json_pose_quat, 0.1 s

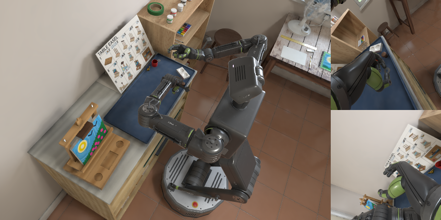R 445 -231 290, 26 94 23, 97 -25 -6, 51, tips 15 14 124, 23 79 125, 6 79 125, -10 40 66, -21 39 60. L 375 -193 40, 0 0 -100, -1 100 0, 7, tips 18 -31 107, 18 -62 108, 6 -44 68, -10 -42 60, -22 -40 55. Base. Camera 80 718 1276, 19 -51 -84, -87 -49 10
{"right": {"position": [0.445, -0.231, 0.290], "rotation": [0.495, -0.502, -0.361, -0.610], "gripper": 0.051, "thumb": [0.015, 0.014, 0.124], "index": [0.023, 0.079, 0.125], "middle": [0.006, 0.079, 0.125], "ring": [-0.010, 0.040, 0.066], "little": [-0.021, 0.039, 0.060]}, "left": {"position": [0.375, -0.193, 0.040], "rotation": [0.001, 0.004, -1.000, 0.000], "gripper": 0.007, "thumb": [0.018, -0.031, 0.107], "index": [0.018, -0.062, 0.108], "middle": [0.006, -0.044, 0.068], "ring": [-0.010, -0.042, 0.060], "little": [-0.022, -0.040, 0.055]}, "base": [0.000, 0.000, 0.000]}

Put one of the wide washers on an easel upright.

{"right": {"position": [0.445, -0.230, 0.290], "rotation": [0.495, -0.503, -0.361, -0.610], "thumb": [0.016, 0.014, 0.124]}, "left": {"position": [0.385, -0.163, 0.058], "rotation": [0.007, 0.027, -1.000, -0.005], "gripper": 0.004, "thumb": [0.018, -0.032, 0.106], "index": [0.019, -0.058, 0.106], "middle": [0.006, -0.043, 0.068], "ring": [-0.011, -0.042, 0.060], "little": [-0.021, -0.040, 0.055]}}
